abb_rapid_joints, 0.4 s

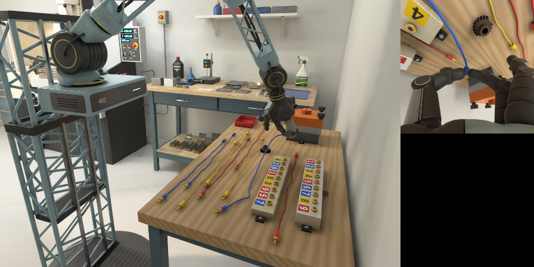R joints -1 51 25 103 -7 11 -108, 749 324 969, 23 37 -90, -64 75 15, 5, tips 0 -17 159, 30 95 176, 0 11 162, -30 94 176. Torso joints 650. Base. Camera 775 -762 1350, -32 88 -35, 94 34 0
MoveAbsJ [-0.6,50.6,25.2,102.6,-7.1,10.6,-107.8], vmax, fine, tool0;
g_MoveTo 4.6;
Set_thumb [0.0,-16.6,158.6];
Set_index [30.3,94.5,175.9];
Set_middle [0.0,11.3,161.8];
Set_ring [-30.3,94.5,176.2];
Set_torso [650.0];
Set_base [0.0,0.0,0.0];

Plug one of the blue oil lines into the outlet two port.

MoveAbsJ [-12.3,45.8,12.5,99.4,-1.2,19.6,-91.8], vmax, fine, tool0;
g_MoveTo 0.0;
Set_thumb [0.0,2.4,146.5];
Set_index [30.3,94.6,175.9];
Set_middle [0.0,-18.7,139.3];
Set_ring [-30.3,93.8,176.1];
Set_base [0.2,0.0,0.0];
